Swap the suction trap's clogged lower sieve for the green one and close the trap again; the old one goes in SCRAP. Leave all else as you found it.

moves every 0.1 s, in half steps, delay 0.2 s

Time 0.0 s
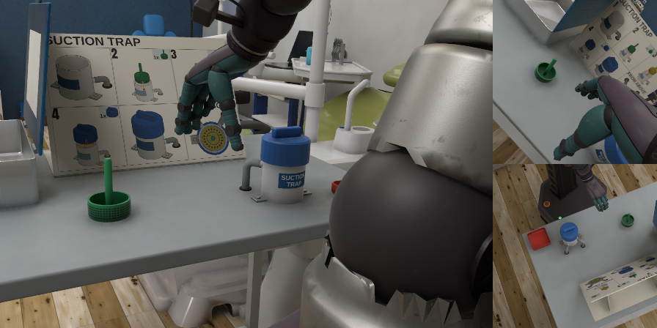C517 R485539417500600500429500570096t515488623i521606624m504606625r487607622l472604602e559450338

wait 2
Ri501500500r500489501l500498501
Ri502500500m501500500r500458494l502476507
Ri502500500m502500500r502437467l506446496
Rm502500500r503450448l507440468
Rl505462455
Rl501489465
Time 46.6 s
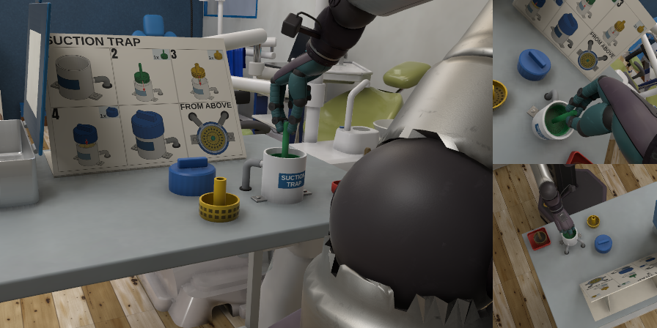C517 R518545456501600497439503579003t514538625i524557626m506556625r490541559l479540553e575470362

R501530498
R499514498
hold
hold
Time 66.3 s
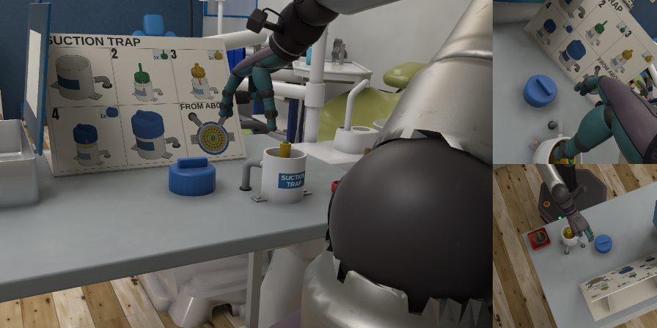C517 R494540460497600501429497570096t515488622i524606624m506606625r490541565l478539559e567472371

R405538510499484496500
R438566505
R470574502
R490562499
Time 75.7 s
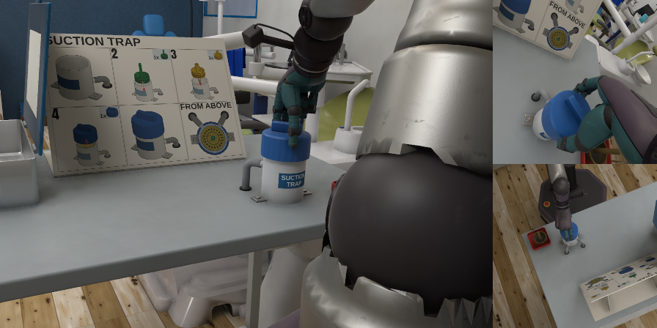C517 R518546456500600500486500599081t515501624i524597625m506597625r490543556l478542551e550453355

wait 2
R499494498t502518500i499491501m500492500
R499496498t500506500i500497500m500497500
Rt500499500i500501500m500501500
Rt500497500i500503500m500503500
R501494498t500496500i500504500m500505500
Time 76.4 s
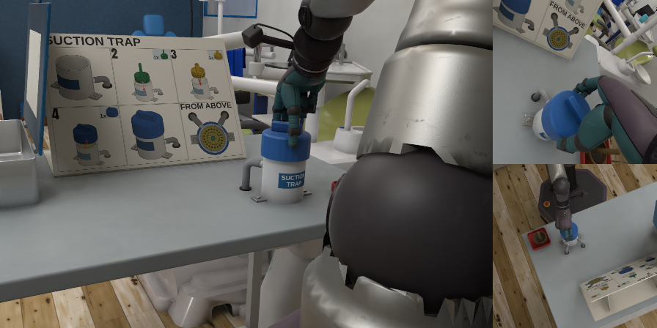C517 R518546456500600500486500599082t515500624i524597625m506598625r490543556l478542551e551453355

R501494496t501487498i500507499m500508500r500498504l500498504
R501490498t500489499r500499503l500499503
R500482500t500494499m500503500r500498506l501498506
R499476502l501500503
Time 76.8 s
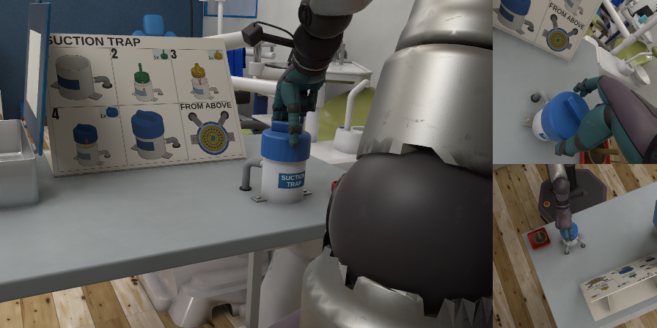C517 R518545456500600500486500599096t515488623i524605624m506606625r490541558l478541553e551453355

R502474501i499500500l500500503
R512482487500496500500r500500502l500500502
R523490471500490500500r500500502
R528498456500486500500r500500502
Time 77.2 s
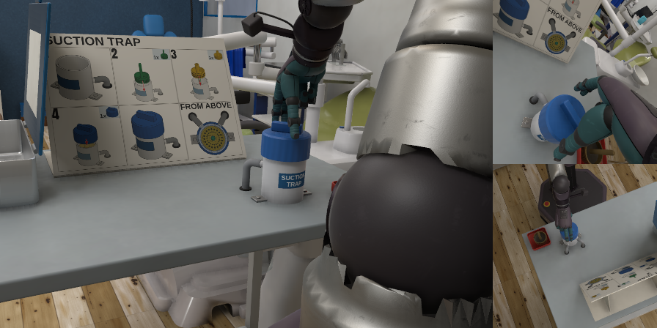C517 R518541456500600500486500599096t515487623i524606624m506606625r490540563l478540557e551452353

R529500450500484500500r500500502l501500501
R540500456500484500500r500500502e549506462
R549500462500484500500e558512465
R543500461500484500500l500499501
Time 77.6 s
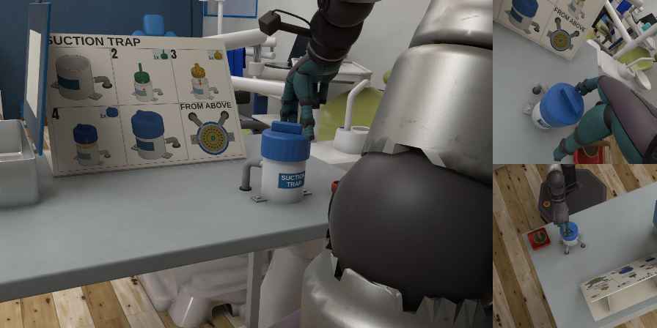C517 R524541449500600501477499597096t515487623i523606624m506606625r490540565l479540559e557452346

R522500454500484500500
R493500452498484499500
R467500455498484499500
R447500468498482499500i502495502
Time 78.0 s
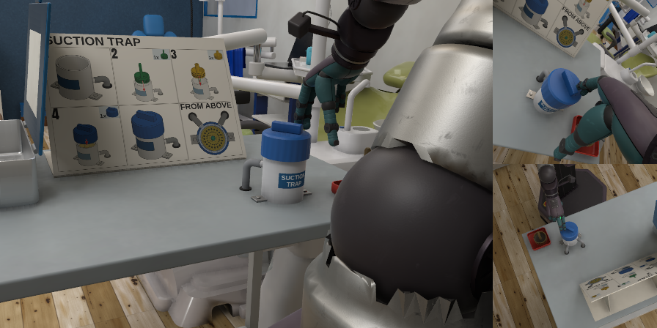C517 R529541443500600501469499595096t515487623i522610622m506606625r490540566l479539560e564453341

R437500486500482500500i503495502
R443500510500482500500i504499501
R461500532499482502500i503501500
R487502550499482502500i501501500m502506499
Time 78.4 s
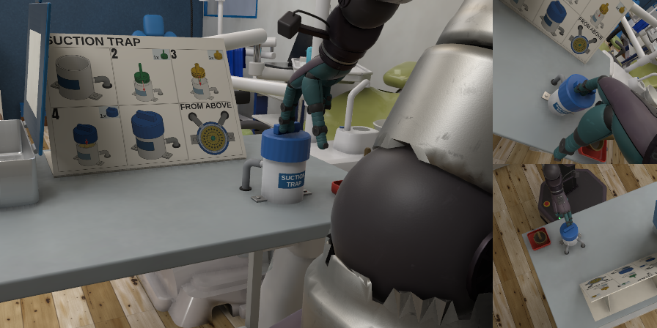C517 R520541438500600501459500591096t515487623i523604625m504601626r490540566l479539560e564453340

R515504561500484500500i500502499m502508498
R544502557500484500500m501508498
R562502545500486500500m499507499
R570500523500486500500
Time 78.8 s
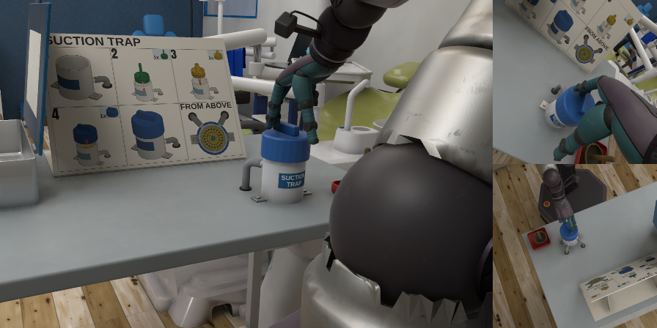C517 R520542447500600500449500586096t515487623i524603625m509606625r490540566l479539560e571460349

R568500501500486500500m497501500e561544493
R552500478500486500500m498498500
R535502460500484500500i497500500m499497500
R503502447500484500500m500497501
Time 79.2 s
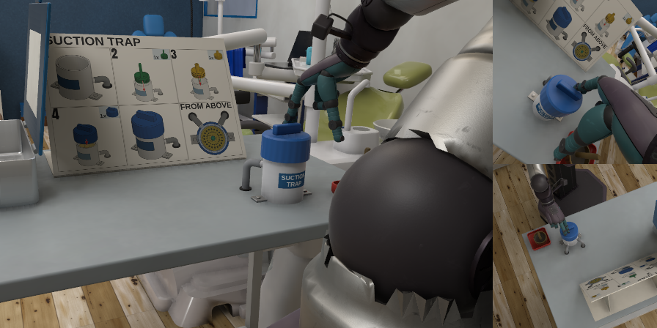C517 R531542450499600500441499581096t515487623i525607624m506610625r490540566l479539560e581467349

R477502445498484499500i500498501
R455502455498484499500
R443502473498482499500i502499500
R445502503500482500500i503502499
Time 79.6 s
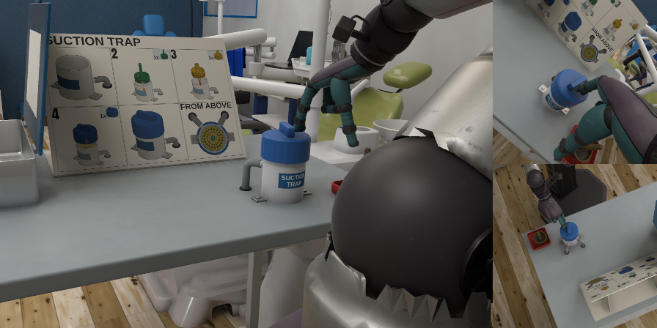C517 R530542441500600500434500575096t515487623i521603625m506607625r490540566l479539560e584468344

R457502527500482500500i502503499
R477502550500484500500m502506499
R502502563498484499500m501508498
R530502567500484500500m500508498
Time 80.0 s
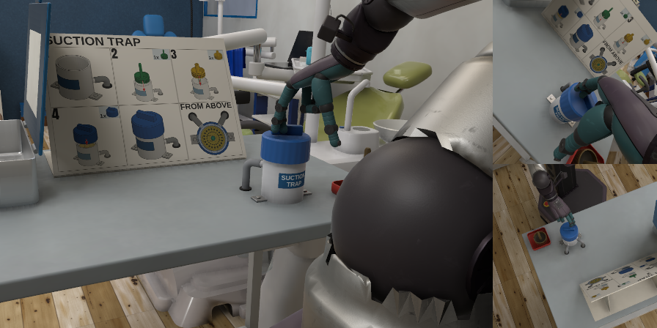C517 R523542444500600500426499568096t515487623i524606624m507602626r490540566l479539560e583470351

R549502560500484500500m498507498
R562502537500486500500
R561500512501486498500m497500500
R549500483501486498500m498498501
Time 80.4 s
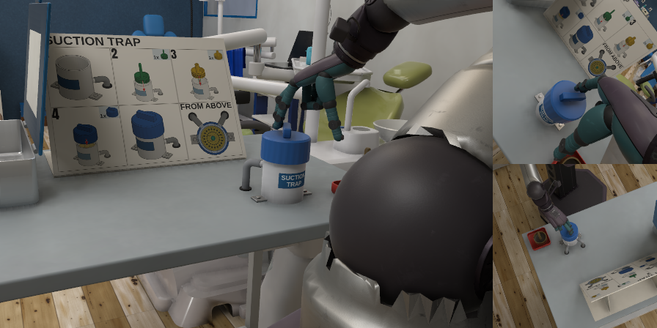C517 R529543454499600500420500560096t515487623i524607624m507611624r490540566l479539560e586479359

R534500462501486498500i498495502m500497501
R510502447500484500500i499493503m501497501e524508468
R486500440500484500500i500491503e520502468
R465500448500482500500i502491503
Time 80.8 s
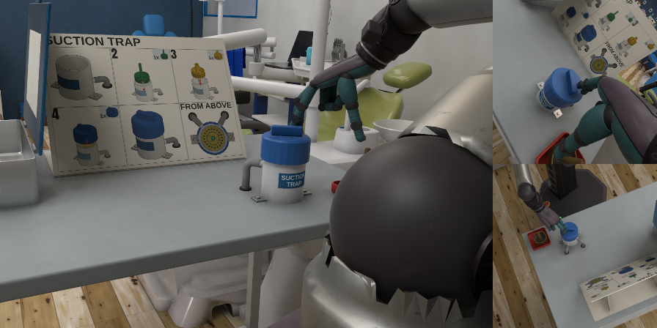C517 R536543452500600500416500554096t515487623i522612622m506608625r490540566l479539560e589482357

R450500464500482500500m500499500
R447500495498482499500i503501500
R450502521498482499500i501503499
R467502549498482499500i500504499m502507499
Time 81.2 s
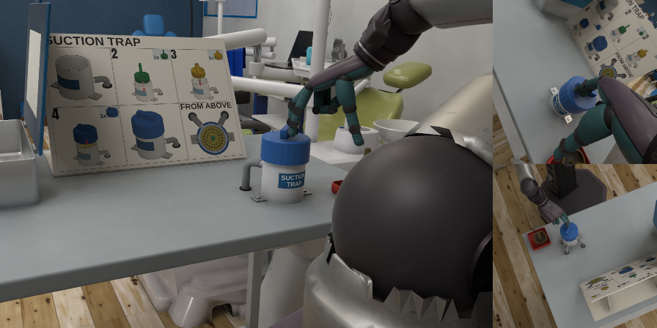C517 R530543444500600501410499544096t515487623i523602625m505600626r490540566l479539560e591482354

R487504565500484500500m500509499
R514502573500484500500m499508499
R528502569500486500500m497507499
R518500551m497502500
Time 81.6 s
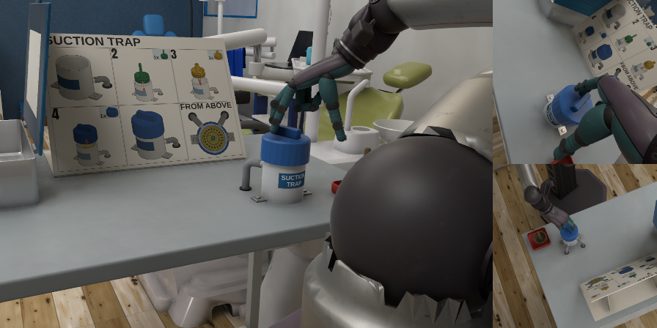C517 R526543452499600500406499535096t515488623i524606624m509607625r490540566l479539560e588485363

R496500534m497499500
R476498524501500498500m500497500
R463498520m501496500
R457498504e485502516
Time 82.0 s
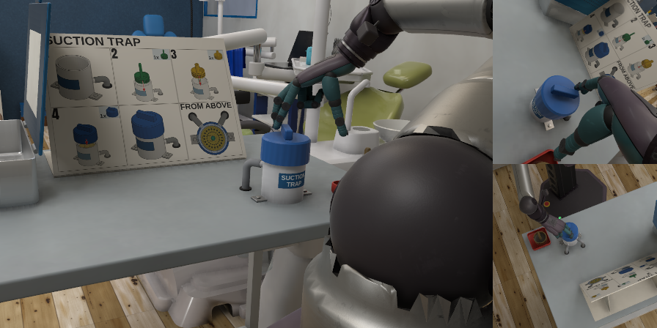C517 R528543462499600500405500530096t515487623i524606624m505610625r490540566l479539560e584491373

R457498483m500498501
R460498465
R468498459
R480510467
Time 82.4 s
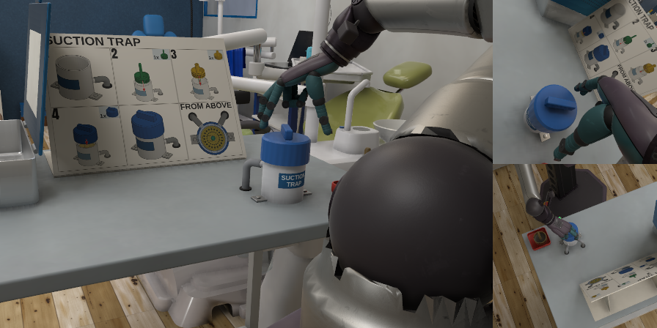C517 R520543461500600500405500530096t515487623i523606624m506606625r490540566l479539560e582490374

R492520483
R498526493
R499524498
R499514498
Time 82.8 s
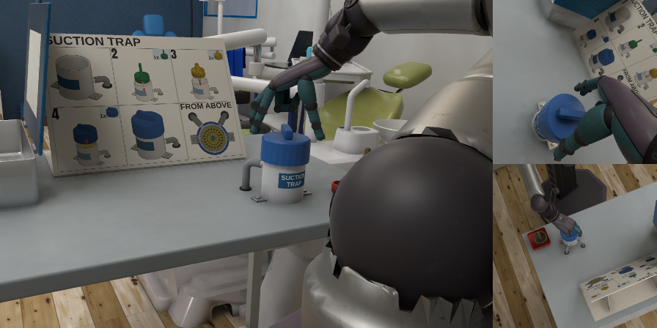C517 R518546457500600500405500530096t515487623i523606624m506606626r490540566l479539560e583489372

hold
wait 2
Rt500507502i500495501m500495500
hold
Rt500507501i500493501m500496500
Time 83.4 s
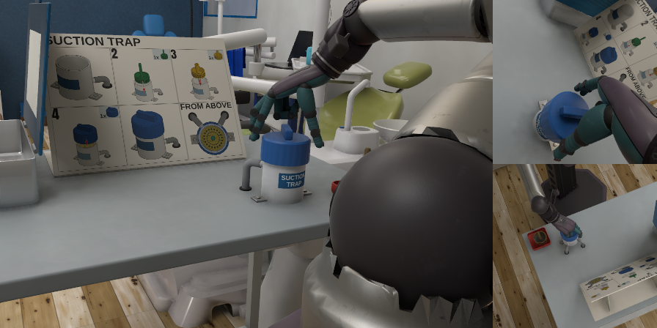C517 R518548457500600500405500530096t515488623i523605624m506606626r490540566l479539560e583490373

Rt500504500i500495500m500496500
Rt500499500i500495500m500496500
R499500498i500496500m500496500
Ri500501500m500495500
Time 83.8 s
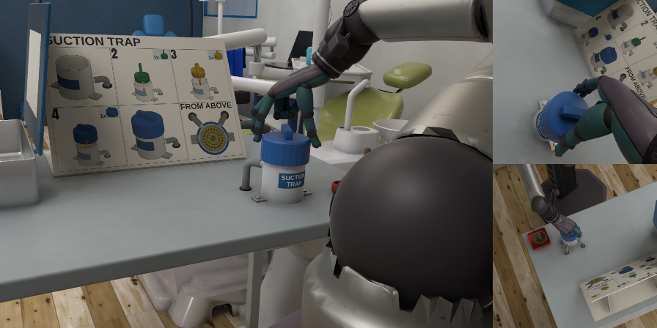C517 R518548457500600500405500530090t515493624i523597625m506600626r490540566l479539560e583490373

Rm500495500
Rm500495500
Rt500508502i500495501m500497500
Rt501526503i500487501m500489499r500500498l500501498
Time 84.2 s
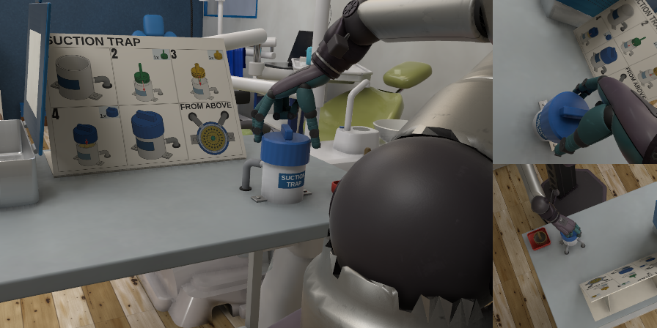C517 R518548457500600500405500530089t515492624i523598625m506595625r490540566l479539560e583490373

Rt501542501i499479501m500481498r500500497l501500497
Rt501545498i499478500m500477497r500500497l501501497
Ri498477500m500476497r500500497l501501497
R499498498500512500500r500500497
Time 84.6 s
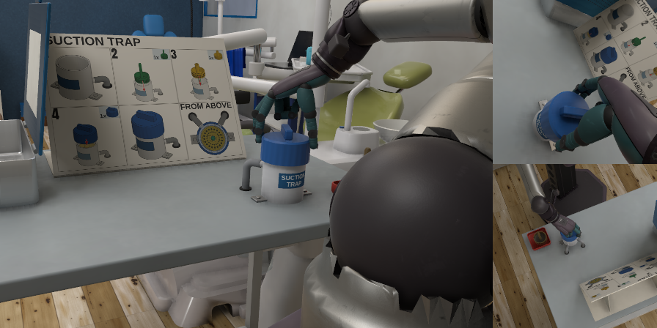C517 R518548457500600500405500530081t516498626i524594626m506594625r490540563l479539557e584490373

R499498498500536500500r500500497l500500498
R501498498500558500500r500500497l500500498
R501498498500570500500
R501498498501574498500r500501497l500501498e462414453
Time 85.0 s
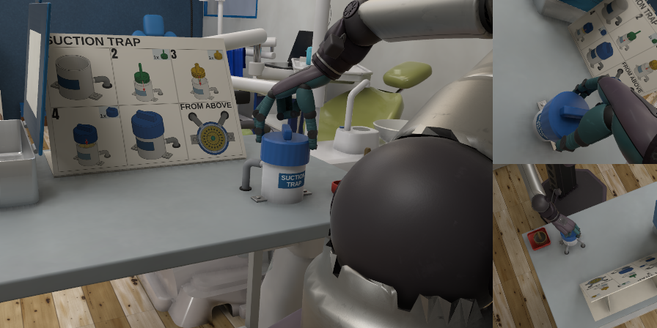C517 R518549457499600500411500547081t515498626i524594626m506594625r490540560l479540554e583485369

R501498498501574498500
R501498498501572498500
R499500498500572500500t502542498r500501499l500501498
R499500498500572500500
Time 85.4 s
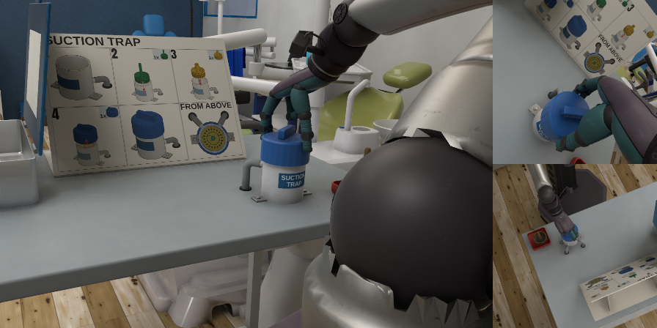C517 R518549457500600500440500580081t515498626i524594626m506594625r490541557l478541552e575469361

R499500496498574499500
R501498498498566499500r499501499
R501498498500554500500
R502498499501544498500t507542498r500501499
